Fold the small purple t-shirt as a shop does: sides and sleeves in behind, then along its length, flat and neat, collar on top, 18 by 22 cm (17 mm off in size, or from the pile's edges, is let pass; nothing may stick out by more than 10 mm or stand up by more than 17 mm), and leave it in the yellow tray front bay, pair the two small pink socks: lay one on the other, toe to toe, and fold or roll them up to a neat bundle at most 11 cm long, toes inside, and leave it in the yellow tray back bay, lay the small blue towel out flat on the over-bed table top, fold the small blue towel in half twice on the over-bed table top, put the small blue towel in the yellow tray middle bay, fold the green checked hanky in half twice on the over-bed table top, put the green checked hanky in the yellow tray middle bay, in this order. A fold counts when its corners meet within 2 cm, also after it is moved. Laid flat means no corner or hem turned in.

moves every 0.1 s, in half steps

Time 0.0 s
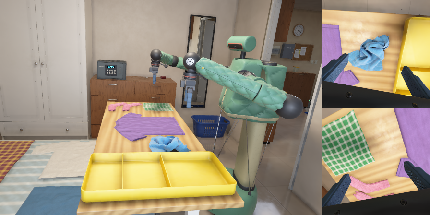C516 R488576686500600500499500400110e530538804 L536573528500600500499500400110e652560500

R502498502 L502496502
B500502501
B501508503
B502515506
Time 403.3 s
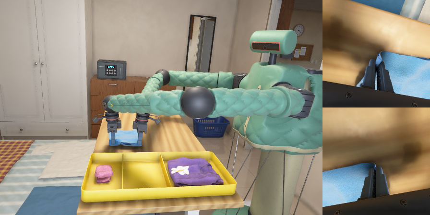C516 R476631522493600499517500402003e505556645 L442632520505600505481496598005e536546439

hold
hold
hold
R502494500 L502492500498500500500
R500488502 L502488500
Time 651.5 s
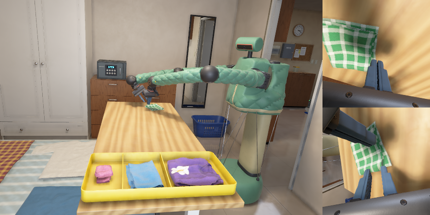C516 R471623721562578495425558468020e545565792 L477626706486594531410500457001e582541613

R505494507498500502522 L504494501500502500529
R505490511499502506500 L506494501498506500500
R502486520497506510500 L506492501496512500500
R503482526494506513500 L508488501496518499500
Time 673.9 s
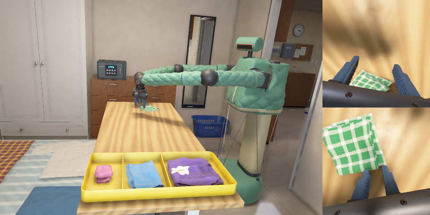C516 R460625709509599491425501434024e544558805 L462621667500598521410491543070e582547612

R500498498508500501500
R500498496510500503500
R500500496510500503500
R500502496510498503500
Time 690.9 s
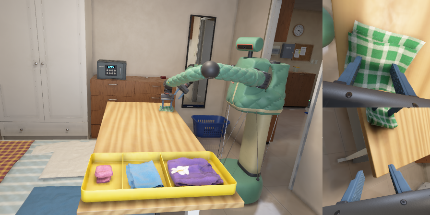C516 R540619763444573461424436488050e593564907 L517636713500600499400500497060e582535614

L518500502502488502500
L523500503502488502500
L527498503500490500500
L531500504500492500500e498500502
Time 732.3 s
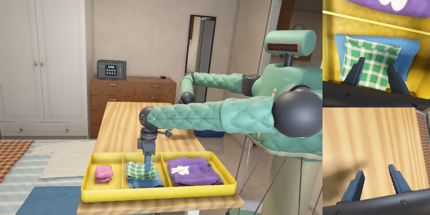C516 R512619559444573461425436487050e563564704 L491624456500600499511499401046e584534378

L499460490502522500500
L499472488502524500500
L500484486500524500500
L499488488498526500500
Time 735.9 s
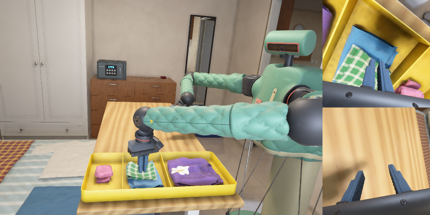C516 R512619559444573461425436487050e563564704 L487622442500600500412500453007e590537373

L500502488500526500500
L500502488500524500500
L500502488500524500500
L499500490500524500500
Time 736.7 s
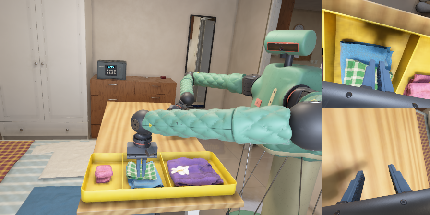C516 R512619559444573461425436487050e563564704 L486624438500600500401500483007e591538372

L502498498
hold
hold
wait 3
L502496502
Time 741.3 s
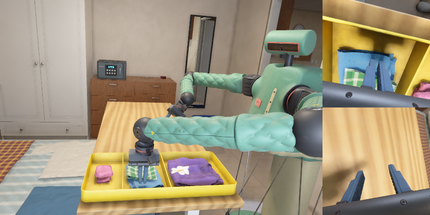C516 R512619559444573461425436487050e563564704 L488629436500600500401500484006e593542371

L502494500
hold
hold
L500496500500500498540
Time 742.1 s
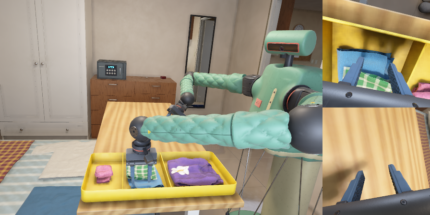C516 R512619559444573461425436487050e563564704 L486629435504600501401504484050e591541372

L487496494501500490500
L485496494502500488500
L485498494503500490500
L491502495501500492500
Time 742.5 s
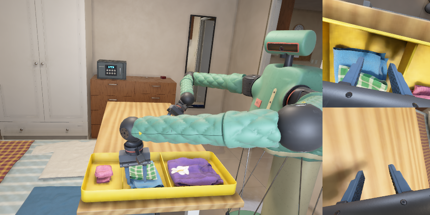C516 R512619559444573461425436487050e563564704 L483629434512599502402512485050e586541376

L498506498
L500506500500500498500
L502504500
hold
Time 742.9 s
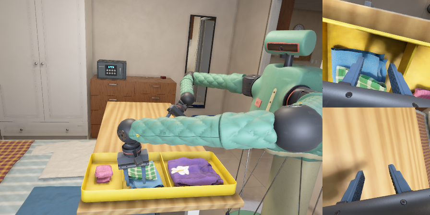C516 R512619559444573461425436487050e563564704 L482631434514599502402514485050e584542377

hold
hold
L502504500
L502512500
L502516500
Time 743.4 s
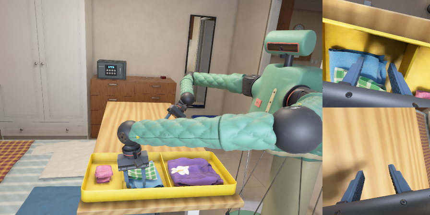C516 R512619559444573461425436487050e563564704 L482633434514599502402514485050e584543377

L502514500
L502508500
hold
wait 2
L502498500500500500497
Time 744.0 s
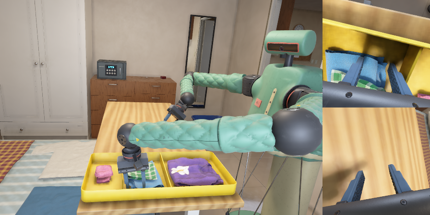C516 R512619559444573461425436487050e563564704 L482635434514599502402514485050e584545377

hold
hold
L502496500500500502497
hold
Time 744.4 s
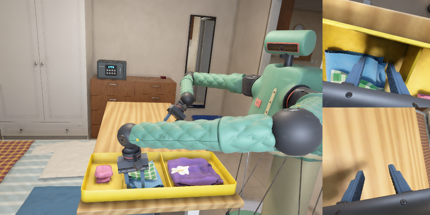C516 R512619559444573461425436487050e563564704 L482635434513599502402513485044e584545377

L502496500500500500497
hold
L502498500500500500497
hold
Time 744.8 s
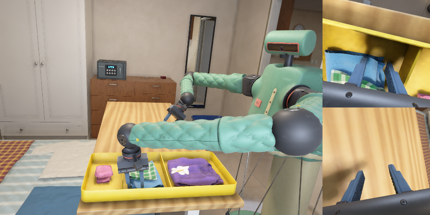C516 R512619559444573461425436487050e563564704 L482635434514599502402514485038e584545377

L504498500500500500497
hold
L502496500
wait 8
L502498500
hold
L500498500
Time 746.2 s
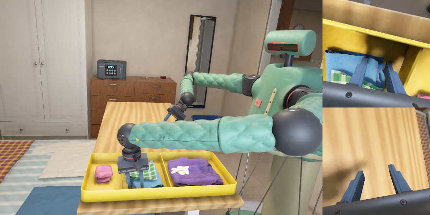C516 R512619559444573461425436487050e563564704 L482635434514599502402514485035e584545377

L500498500
hold
hold
L502498500500500500497
hold
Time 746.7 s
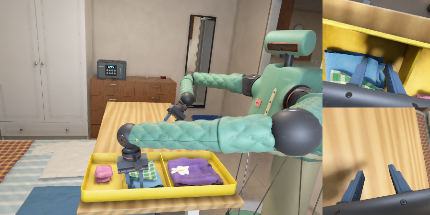C516 R512619559444573461425436487050e563564704 L482635434514599502402514485035e584545377

hold
L502496500500500500497
hold
L502498500500500500497
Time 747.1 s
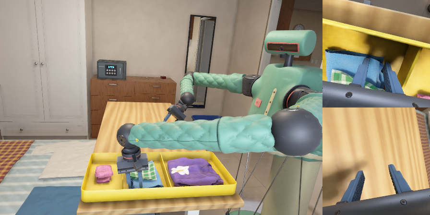C516 R512619559444573461425436487050e563564704 L482635434514599502402514485029e584545377

hold
hold
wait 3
L502496500500500502503
hold
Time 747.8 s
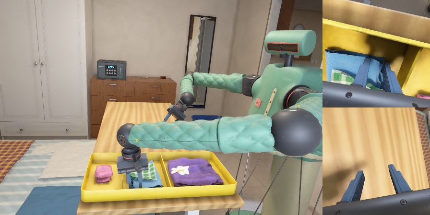C516 R512619559444573461425436487050e563564704 L482635434514599502402514485027e584545377

hold
L502498500500500500497
hold
hold
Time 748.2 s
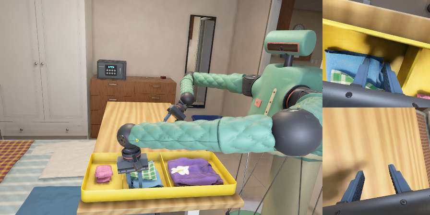C516 R512619559444573461425436487050e563564704 L482635434513599502402514485027e584545377

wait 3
L500496500
L496492499500500500503e484498514
L492484499
L492478499
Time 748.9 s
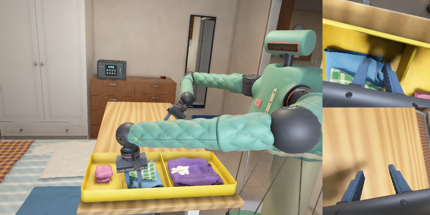C516 R512619559444573461425436487050e563564704 L481634433514599502402514485030e583543378

L496474499498500502500
L500472498499500506500
L502478500
L502486500500500504500
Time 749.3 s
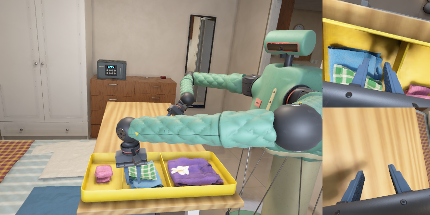C516 R512619559444573461425436487050e563564704 L480629433511599502402511485030e584542377

L502492500
hold
hold
L502494502500498500540
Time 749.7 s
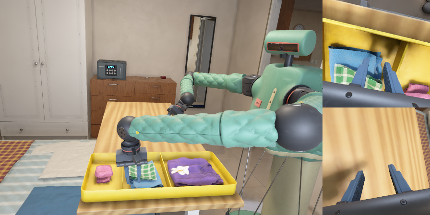C516 R512619559444573461425436487050e563564704 L480629433510599502402510484030e585542377

L504490501498496502540
L506484501499492506540
L508478501499488508537
L508472499498482512500
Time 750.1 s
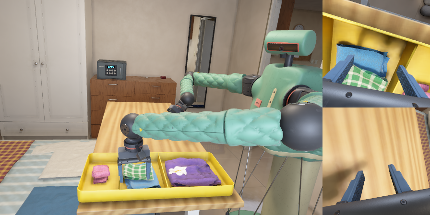C516 R512619559444573461425436487050e563564704 L481625434505600501403506477089e587540375

L510468499498478512500e509484495
L512476500497476508500
L512484502499474504500
L510492501500472502500
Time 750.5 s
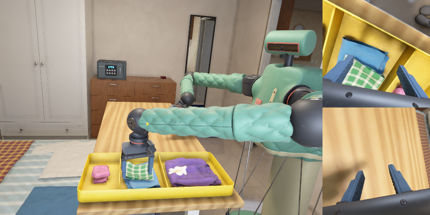C516 R512619559444573461425436487050e563564704 L483621434500600500409500459089e591537373

L510494501500472500500
L512496500500472500500
L510496501500472500500
L510494501500474500500e491498507
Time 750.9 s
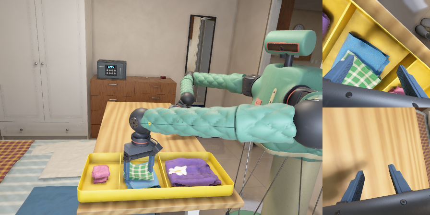C516 R512619559444573461425436487050e563564704 L485621434500600500419500441089e592537372

L510494503500474500500
L510496503500472500500
L508498503500472500500
L508496503500474500500
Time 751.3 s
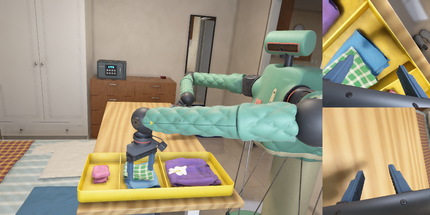C516 R512619559444573461425436487050e563564704 L486621434500600500433500426089e593536371

L508496503500474500500
L508496501500472500500e489500507
L508496501500474500500e489500507
L506496501500478500500e489500507
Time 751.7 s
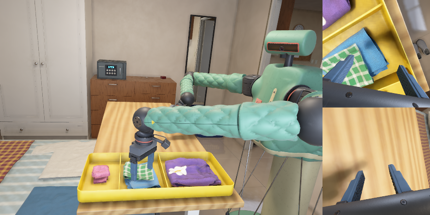C516 R512619559444573461425436487050e563564704 L488620435500600500449500414089e594535371

L504498501500484500500
L504496501500488500500
L504498501
L502498500500498500500
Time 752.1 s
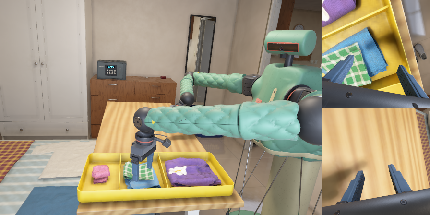C516 R512619559444573461425436487050e563564704 L488621435500600500456500410089e594535371

hold
hold
L502496502
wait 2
L502494504500498500500
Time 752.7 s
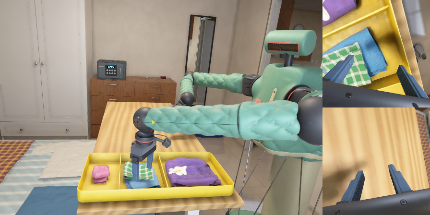C516 R512619559444573461425436487050e563564704 L488620435500600500456500410089e594535371

L503488508500494500500
L504480518500490502500
L505474528500486502500
L507468539500480500500
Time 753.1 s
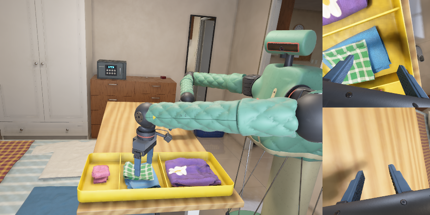C516 R512619559444573461425436487050e563564704 L488616439499600500464500407089e593533372

L508464549500474500500e473482524
L509468555500472500500e467482528
L507474558500472500500e467486528
L507482560500474500500e464490531
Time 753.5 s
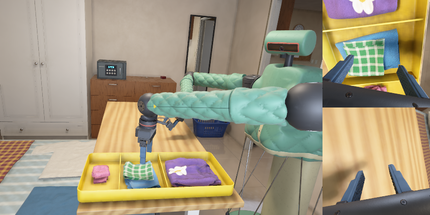C516 R512619560444573461425436487050e563564704 L490611452500600499484499401089e589529376

L509484559500474500500e464494531
L509488553502478500500e467496528
L507492541502484500500
L504494530500488500500
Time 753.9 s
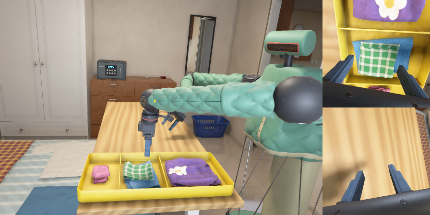C516 R512619560444573461425436487050e563564704 L491609462500600500499500400089e584526380

L502496518500492500500
hold
hold
hold
hold
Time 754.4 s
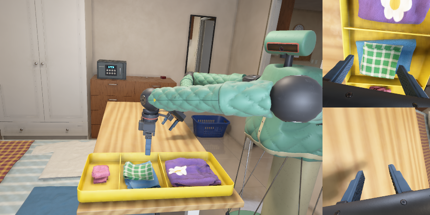C516 R512619560444573461425436487050e563564704 L491609464500600500502500400089e583526381

hold
L504498498
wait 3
L502496500498500500500
L500494504494500501500
L499492508490498501500
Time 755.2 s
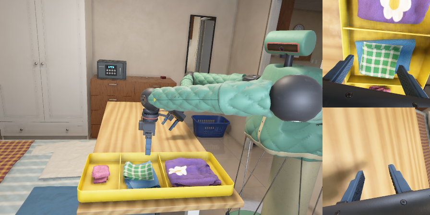C516 R512619559444573461425436487050e563564704 L491609464500600498502498400089e582525382

L500492512484498500500
L498492516478496499500
L497492521474496499500e451472559
L497492523472496500500
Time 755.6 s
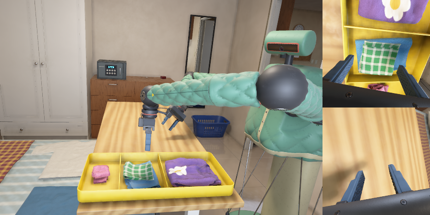C516 R512619560444573461425436487050e563564704 L490608468501598482504482402089e576520390

L497490521472496500500
L497492521471496498500
L497494521471496498500
L497496523471496498500
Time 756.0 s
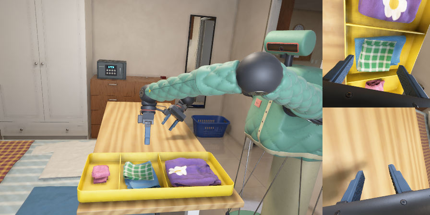C516 R512619560444573461425436487050e563564704 L489607473503592462507462408089e567514403

L497496521471496498500e451486579
L496496519471496498500
L499498520471496498500
L499500520471496498500
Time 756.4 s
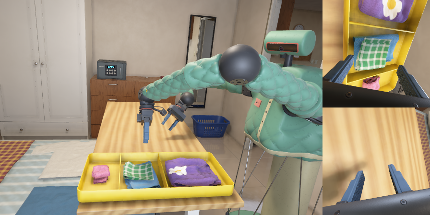C516 R512619560444573461425436487050e563564704 L487607477506582443508443418089e558510419

L497500523471498498500
L497502521471498498500
L497502521471496496500
L497502521471496496500e461516588
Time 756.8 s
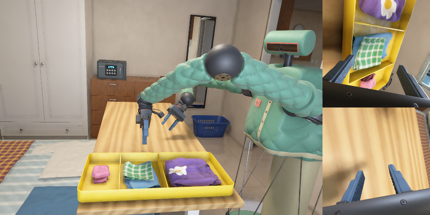C516 R512619560444573461425436487050e563564704 L486607482510567427509426433089e551511434

L497502523471498498500e464516585
L498502518475498497500e471520572
L500504512482498498500
L501502506488498500500
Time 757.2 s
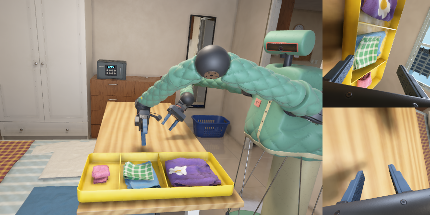C516 R512620560444573461424436487050e563564704 L485609487513553416508415448089e546512448

L500500504492498499500
hold
hold
hold
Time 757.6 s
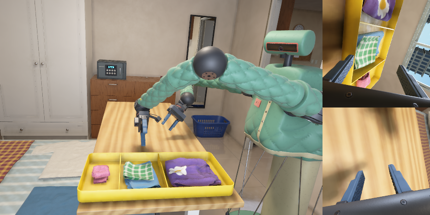C516 R512619560444573461425436487050e563564704 L485609487514549414508413451089e545513451

L506494501502500500500
L509488505506500501500
L513480510510500503500
L518472516514500502500
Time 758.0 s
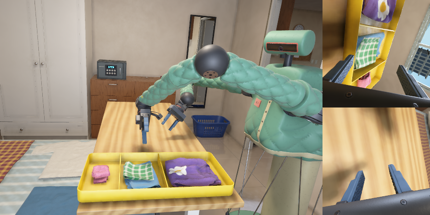C516 R512619560444573461425436487050e563564704 L486606490513554417508416446089e546511449

L525464523519500504500
L532456530523500503500e513480478
L532454532525500503500
L532454532525500505500
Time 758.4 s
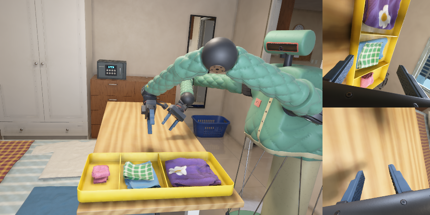C516 R512619560444573461425436487050e563564704 L493598496511568427510426433089e550505442

L532454532525500505500
L532454530525500503500
L528460527522500501500
L521470520516498502500
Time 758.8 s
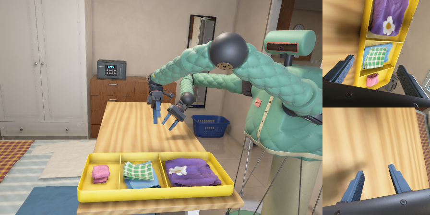C516 R512619560444573461425436487050e563564704 L498589503509579440512439422089e554502434

L516478514510498503500e502498498
L511488507506500501500e499500504
L506492503
hold
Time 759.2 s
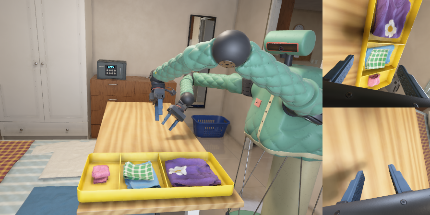C516 R512619560444573461425436487050e563564704 L500587505509582443513442419089e556500432

hold
hold
hold
hold
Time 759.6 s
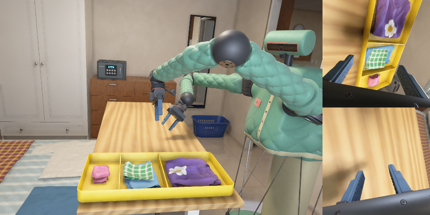C516 R512619560444573461425436487050e563564704 L500587504509582443513442419089e556500432

hold
hold
hold
hold
